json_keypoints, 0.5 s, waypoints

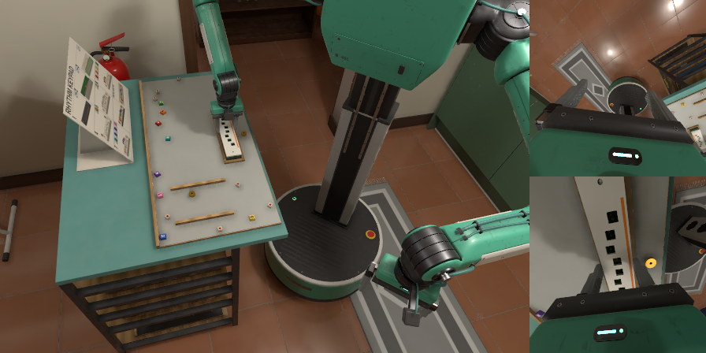R 161 -462 49, 1 -1 -100, -70 71 -1, 56. L 630 246 303, 0 0 -100, 0 -100 0, 110. Base. Camera 1039 115 1063, -57 -26 -78, -48 87 6
{"right": {"points": [159.9, -461.0, 169.3, 187.6, -489.2, 49.8, 134.7, -435.1, 48.7]}, "left": {"points": [629.9, 245.1, 423.0, 629.5, 180.7, 302.6, 629.7, 310.7, 303.3]}, "base": [0.0, 0.0, 0.000]}

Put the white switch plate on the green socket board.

{"right": {"points": [160.5, -461.3, 161.7, 182.9, -483.8, 42.1, 140.8, -441.0, 41.2]}, "left": {"points": [629.9, 245.0, 423.1, 629.5, 180.5, 302.8, 629.7, 310.5, 303.4]}}
